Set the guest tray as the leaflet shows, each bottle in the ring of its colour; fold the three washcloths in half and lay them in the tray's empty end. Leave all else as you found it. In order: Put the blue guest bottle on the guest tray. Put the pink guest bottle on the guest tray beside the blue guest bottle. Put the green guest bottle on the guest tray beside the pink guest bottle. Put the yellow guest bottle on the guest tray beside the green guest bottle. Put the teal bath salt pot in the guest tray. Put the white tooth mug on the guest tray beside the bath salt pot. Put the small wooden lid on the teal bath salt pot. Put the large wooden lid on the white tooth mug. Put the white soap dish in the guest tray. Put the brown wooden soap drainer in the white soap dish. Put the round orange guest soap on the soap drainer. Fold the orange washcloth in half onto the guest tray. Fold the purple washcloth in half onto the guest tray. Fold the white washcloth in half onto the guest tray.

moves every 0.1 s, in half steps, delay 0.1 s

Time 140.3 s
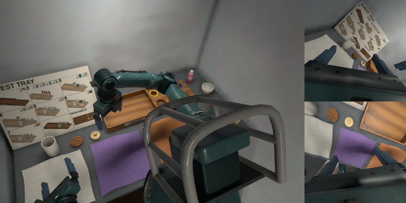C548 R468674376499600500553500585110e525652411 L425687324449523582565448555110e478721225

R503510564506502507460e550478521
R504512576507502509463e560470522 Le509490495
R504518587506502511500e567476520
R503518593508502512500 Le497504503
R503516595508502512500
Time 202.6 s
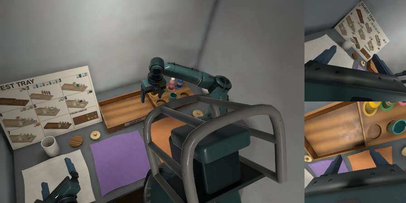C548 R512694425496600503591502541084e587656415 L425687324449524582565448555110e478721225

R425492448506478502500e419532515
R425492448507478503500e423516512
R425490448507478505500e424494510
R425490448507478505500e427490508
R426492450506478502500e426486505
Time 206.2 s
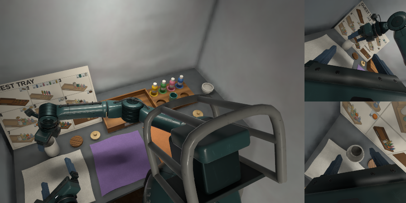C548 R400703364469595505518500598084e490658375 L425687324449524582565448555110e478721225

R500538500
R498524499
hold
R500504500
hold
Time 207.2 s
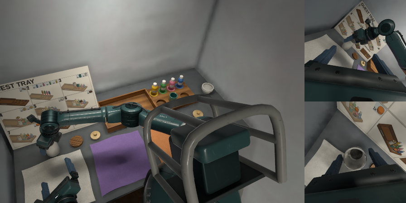C548 R399712364468595506517499598079e490662373 L425687324449523582565448555110e478721225

R500500500500500500495
R500500500500500500495
R500500500500500500495
R500500500500500500495
R500500500500500500495
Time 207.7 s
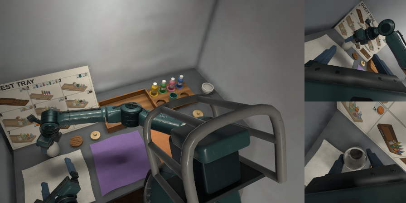C548 R399712364468595506517499598067e490662373 L425687324449523582565448555110e478721225

R500500500500500500495
R500500500500500500495
R500500500500500500495
hold
hold
R500500500500500500495
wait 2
R504482502
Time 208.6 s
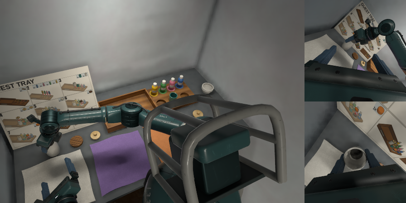C548 R399712364468595506517499598058e490662373 L425687324449523582565448555110e478721225

R507462503
R513438506
R518426508
R537432520
R556452533500502500500
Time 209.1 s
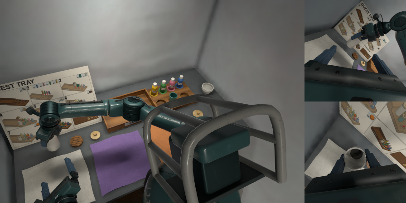C548 R402699366468595506517500598058e491658378 L425687324449523583565448555110e478721225

R570476544500504500500
R578492547499504497500e561510575
R581500548499504497500e565506572
R581500548499506497500
R581500548
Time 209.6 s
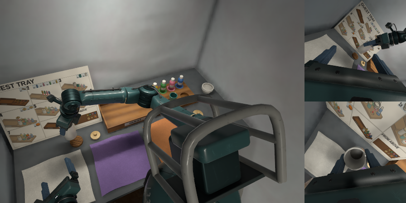C548 R421694377468595507521499598058e505658396 L425687324449523583565448555110e478720225

R581500548500504500500
R581500548500506500500
R581502548
R579500549499504497500
R579500549499506497500
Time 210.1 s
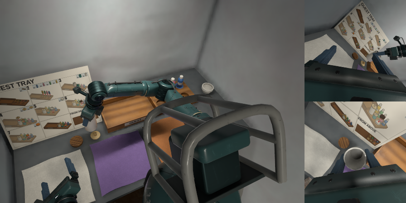C548 R442694390469595509525499597058e524661410 L425687324449523583565448555110e478721225

R580500548
R581500548500504500500
R581498548500504500500
R580498548500506500500e587484516
R580498548501506498500
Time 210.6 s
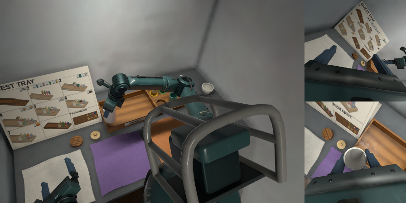C548 R461693402469595510529499596058e547662417 L425687324449523583565448555110e478721225

R579498549
R579498549500504500500
R580498548500506500500
R580498548500506500500
R580500548500504500500
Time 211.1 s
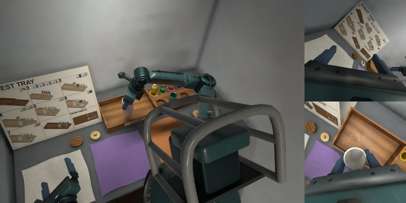C548 R484693416470595512534499594058e570657419 L425687324449523583565448555110e478721225

R580498548498504499500
R580498548498506499500
R579498549500506500500
R579498549501506498500
R579498549
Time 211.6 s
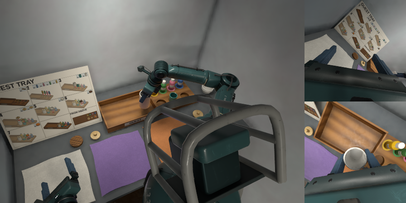C548 R505693428471595513537499593058e593650412 L425687324449523583565448555110e478721225

R580498548500504500500
R580500548502506501500
R576506546502508501500
R559526534
R536542522
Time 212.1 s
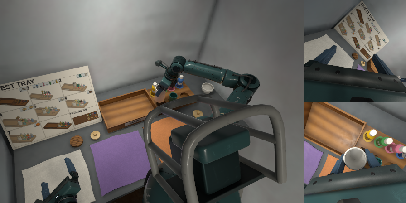C548 R525694441471595515542499591058e608641403 L425687324449523583565448555110e478721225

R518546510
R506536502
R500518500
R498506499
hold
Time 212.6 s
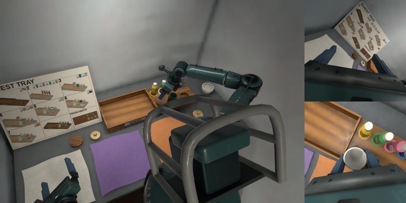C548 R528702443471595515542498591058e610640401 L425687324449524582565448555110e478721225

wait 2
R501502498
R499504497
R501508498
R500510500
R500512500
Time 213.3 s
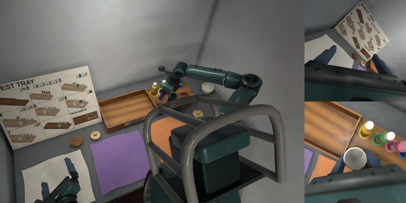C548 R528703442472595515542499591058e610640401 L425687324449523582565448555110e478721225

R500510500
R500510500
R500510500
R500512500
R500512500
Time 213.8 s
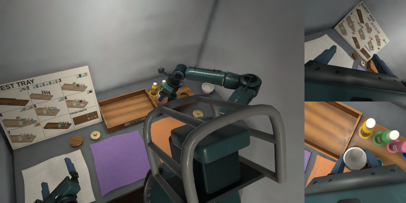C548 R528707442472595515542499591058e609640401 L425687324449523582565448555110e478721225

R500510500
R500510500
R500510500
R500512500
R500500500
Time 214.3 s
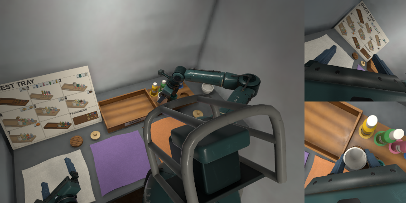C548 R528709442471595515542499591058e609640402 L425687324449523582565448555110e478721225

hold
hold
hold
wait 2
R500500500500500500518
hold
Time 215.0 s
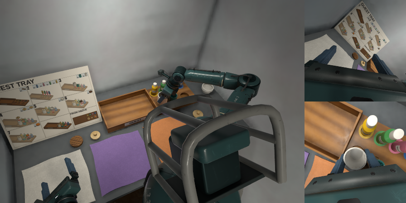C548 R528709442471595515542499591058e609640402 L425687324449523582565448555110e478721225

hold
hold
hold
hold
R503482499
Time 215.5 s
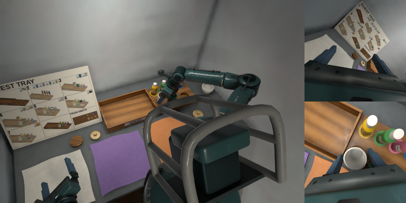C548 R528709442471595515542499591076e609640402 L425687324449523582565448555110e478721225

R505460498
R504438495
R496430489498500499500
R471444477497500497500
R445470461496502494500
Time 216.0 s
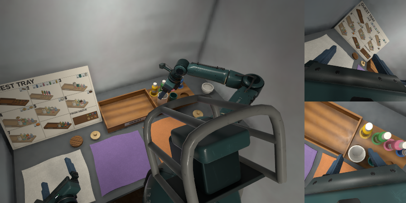C548 R528696441472595514542499591076e610639400 L425687324449523582565448555110e478721225

R428492454495504491500
R425502452495504491500
R424508450495502491500
R424508450495502491500
R423506451495504491500
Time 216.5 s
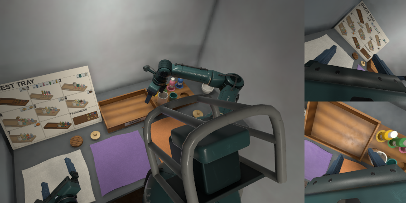C548 R509695428479597511545499589076e597648410 L425687324449524582565448555110e478721225

R423506451497504492500
R424506450496502494500e406534525
R424508450494502493500
R425506452495504491500
R423508451495504491500
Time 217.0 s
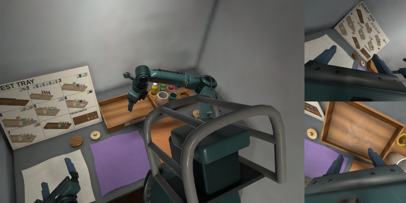C548 R489697415486599507548500588076e572659418 L425687324449524582565448555110e478721225

R424506450497504492500
R424506450496502494500
R425506452496502494500
R425508452496504494500
R424508450495504491500e411486479
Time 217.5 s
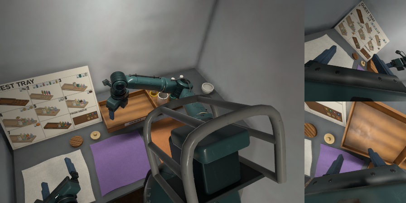C548 R469699403493600504550500586076e545664417 L425687324449524582565448555110e478721225

R424508450497502492500e413476475
R427514453496502494500
R431528457495502496500
R443540466
R457548475
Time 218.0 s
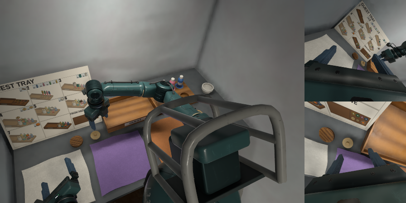C548 R450703390500600500553500585076e523663409 L425687324449524582565448555110e478721225

R470542483
R481530488
R492516494
hold
hold
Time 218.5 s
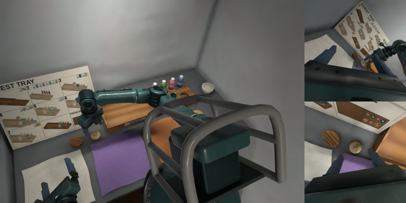C548 R445711387500600500552500585076e517666404 L425687324449523582565448555110e478721225

hold
R499508502500502500495
R499516502
R500528500501500498500
R500534500503500499495
R499536502
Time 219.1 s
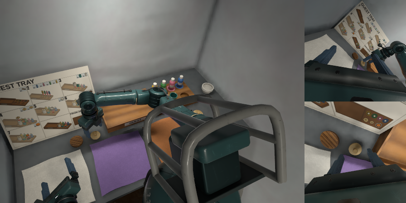C548 R445716387500600500553499585066e517668404 L425687324449523582565448555110e478721225

R499536502500500500495
R500528500
R500518500500500500495
hold
R500502500500500500495
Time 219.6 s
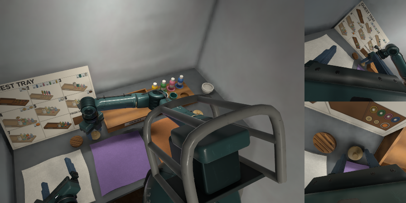C548 R444723387500600501553499585056e517671403 L425687324449523582565448555110e478721225

R500500500
R500500500500500500495
hold
R500500500500500500497
hold
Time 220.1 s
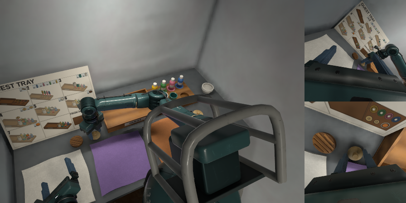C548 R444723387500600501553499585043e517671403 L425687324449523582565448555110e478721225

R500500500500500500497
hold
R500500500500500500497
hold
R500500500500500500497
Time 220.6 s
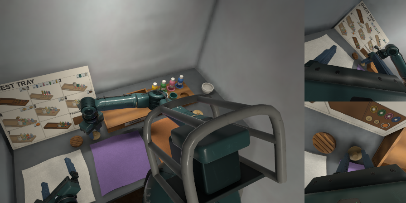C548 R444723387500600501553499585037e517671403 L425687324449523582565448555110e478721225

hold
R500500500500500500497
hold
R500500500500500500497
hold
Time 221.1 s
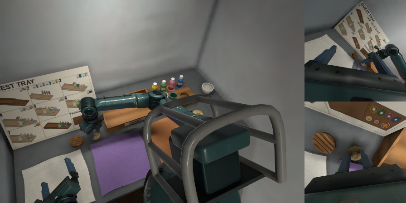C548 R444723387500600501553499585028e517671403 L425687324449523582565448555110e478721225

R500500500500500500497
hold
R500500500500500500497
hold
R500500500500500500497
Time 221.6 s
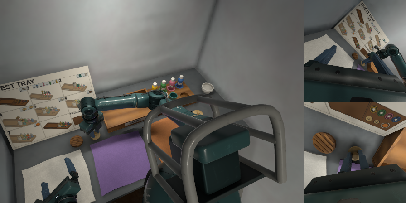C548 R444723387500600501553499585022e517671403 L425687324449523582565448555110e478721225

hold
R500500500500500500497
hold
R500500500500500500497
hold
hold
R500500500500500500497
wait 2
R502480501
R502460501
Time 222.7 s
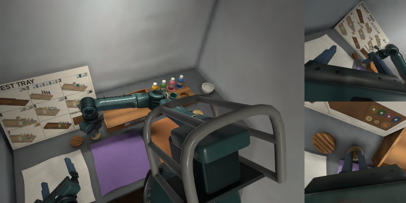C548 R444723387500600501553499585016e517672403 L425687324449523582565448555110e478721225

R502436501
R504422502
R507412503e502458512
R516414509500502500500e506454516
R539436521500506500500e533454530
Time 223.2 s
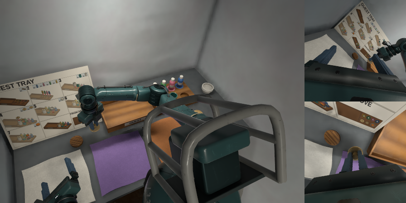C548 R446704388500600501553499585016e517664405 L425687324449523583565448555110e478721225

R564464534500512500500e561472540
R578484542500516500500e578490540
R581492544498516499500e583500536
R583494545498514499500e582496531
R583496545500514500500
